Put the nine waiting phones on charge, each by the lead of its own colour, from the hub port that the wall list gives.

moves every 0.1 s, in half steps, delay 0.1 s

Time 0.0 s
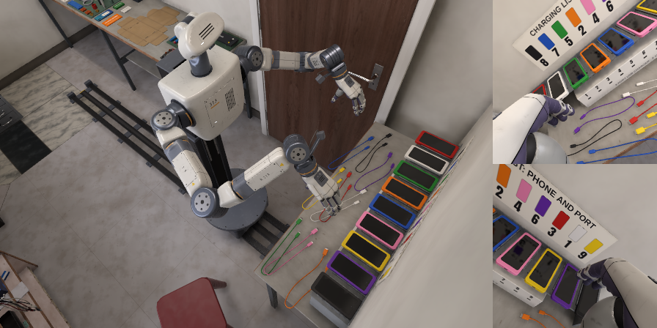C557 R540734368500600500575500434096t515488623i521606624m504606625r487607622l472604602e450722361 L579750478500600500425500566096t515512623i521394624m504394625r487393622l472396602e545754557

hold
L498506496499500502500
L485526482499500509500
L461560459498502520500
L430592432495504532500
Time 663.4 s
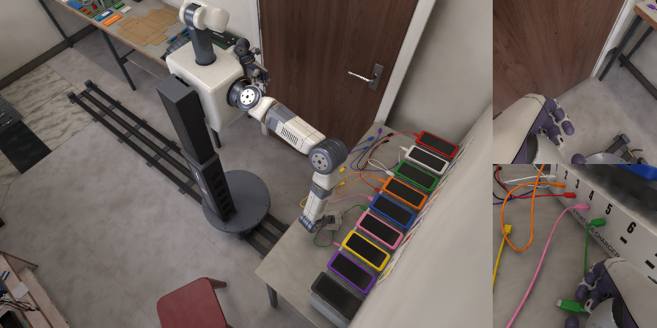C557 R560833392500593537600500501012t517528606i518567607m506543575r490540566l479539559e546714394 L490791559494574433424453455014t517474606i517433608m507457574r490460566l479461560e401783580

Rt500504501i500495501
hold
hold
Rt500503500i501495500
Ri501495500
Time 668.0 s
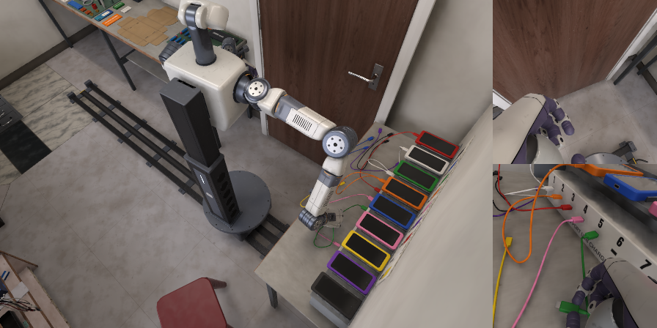C557 R560825391500593538600500501002t517534606i519556608m506544565r490542558l478541552e558716409 L477791566507574433433453442014t517474606i517433608m507457574r490460566l479461560e385783570

R463500460500510500500 B500498524
R463500460500510500500 B500498525
R463500460500510500500 B500498525
R463500460500510500500 B499498526
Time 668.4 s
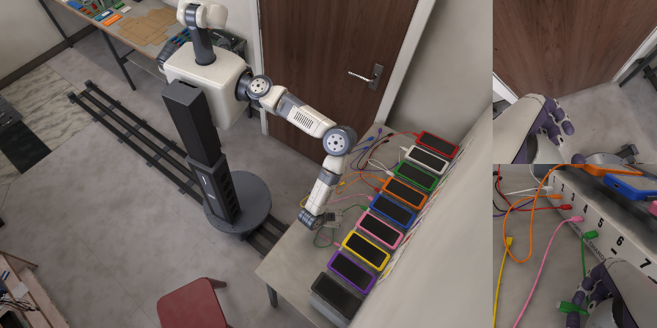C557 R559825391500593538600500501002t517534606i519556608m506544565r490542558l478541552e559719412 L471791569511574434438453437014t517474606i517433608m507457574r490460566l479461560e379783566

R463500460500510500500 B499498526
R462500458500510500500 B500498526
R461500459500510500500 B500498525
R462500462499512502500 B499498525
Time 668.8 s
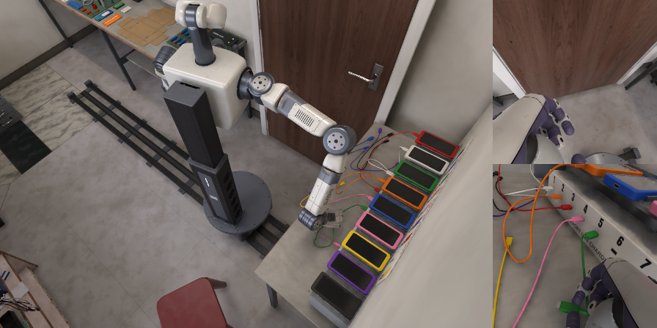C557 R559825391500593538600500501002t517534606i519556608m506544565r490542558l478541552e559721416 L465791570516574435443454433014t517474606i517433608m507457574r490460566l479461560e374783560

R463500460499512502500 B499498526
R461500459500510500500 B500498526
R461500459500510500500 B500498525
R465500461500510500500 B499498524
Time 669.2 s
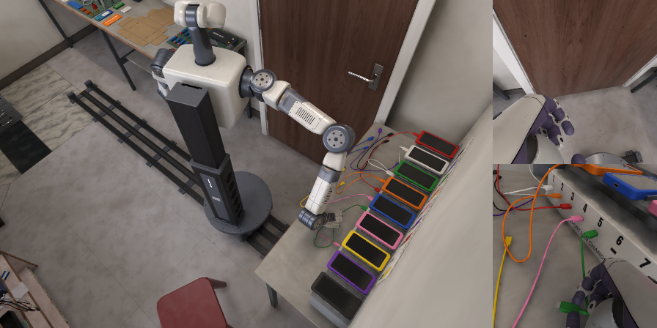C557 R559825391499593538600500501002t517534606i519556608m506544565r490542558l478541552e559724419 L458791572522574437449454428014t517474606i517433608m507457574r490460566l479461560e368783553

R465500464500510500500 B499498524
R465500464498510499500 B500498524
R465500464498510499500 B500498524
R467500465500508500500 B499499523
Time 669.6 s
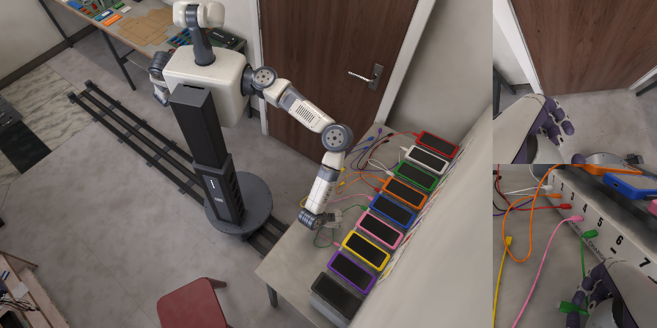C557 R559825391500593538600500500002t517534606i519556608m506544565r490542558l478541552e559726421 L453791572526574438453454425014t517474606i517433608m507457574r490460566l479461560e364783549

R469500466500508500500 B499499522
R469500466500508500500 B499498521
R471500467500508500500 B499498520
R473500471500508500500 B499499519
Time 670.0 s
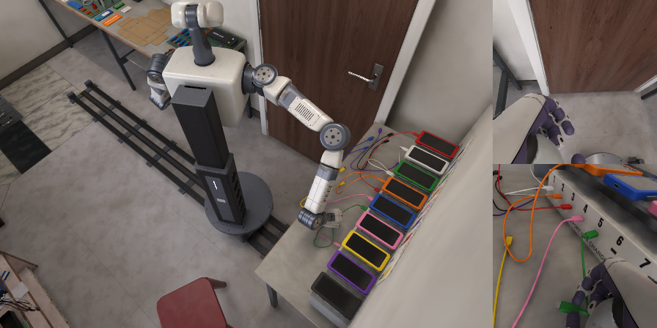C557 R559825391500593537600500501002t517534606i519556608m506544565r490542558l478541552e558728424 L448791572530574440458453422014t517474606i517433608m507457574r490460566l479461560e361783543

R475500472500508500500 B500499518
R474500473500508500500 B500499517
R477500475500506500500 B499499516
R479500476500506500500 B499499515
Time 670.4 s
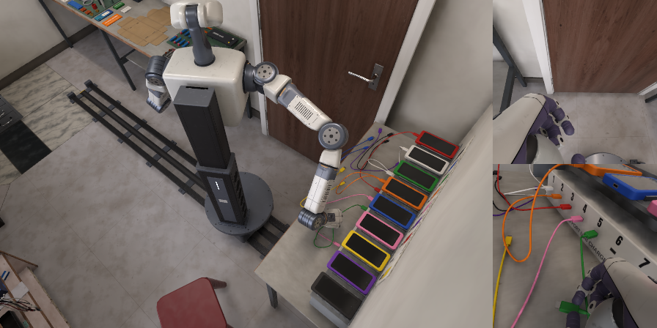C557 R559825391500593537600500501002t517534606i519556608m506544565r490542558l478541552e556729425 L443791572533574441462453420014t517474606i517433608m507457574r490460566l479461560e358783539

R481500477500506500500 B500499514
R481500480500506500500 B500499513
R484500484500504500500 B499499512
R486500485500504500500 B499499510
